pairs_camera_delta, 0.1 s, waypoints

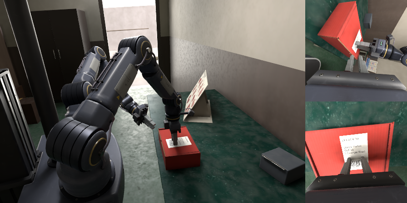R 108 193 944, 10 92 37, 10 36 -93, 30. L 0 127 1012, 69 55 -48, 21 -78 -59, 14. Base. Camera 622, -6 -93 -37

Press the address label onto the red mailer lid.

R: position x=-7 y=-4 z=-2 rotation rx=-0.1 ry=-0.5 rz=+0.2 grip=-1 | L: position x=+0 y=+1 z=-1 rotation rx=+0.1 ry=+0.0 rz=-0.4 | base forward=+0 left=-1 turn_left=+0.0
